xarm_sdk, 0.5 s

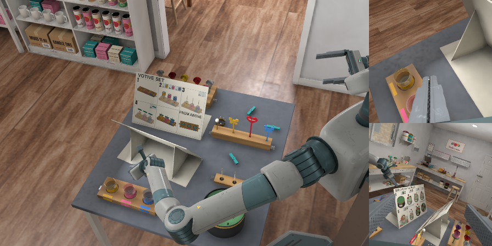R 440 -243 513, 53 84 -8, 84 -51 18, 128. L 670 620 203, 69 15 -71, 21 -98 0, 1. Base. Camera -363 887 1634, 59 -31 -75, -53 -84 -6
right.set_servo_cartesian([439.7, -243.1, 513.1, 114.9, -78.4, 123.2])
right.set_gripper_position(850)
left.set_servo_cartesian([670.2, 620.2, 202.7, 179.6, -44.7, 12.5])
left.set_gripper_position(9)
base.move(0.0, 0.0, 0.0)

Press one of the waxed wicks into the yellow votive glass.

right.set_servo_cartesian([439.7, -243.2, 513.1, 114.4, -78.4, 123.7])
left.set_servo_cartesian([739.8, 724.3, 187.8, 180.2, -45.1, 24.2])
left.set_gripper_position(2)
base.move(0.0, 0.1, 0.0)
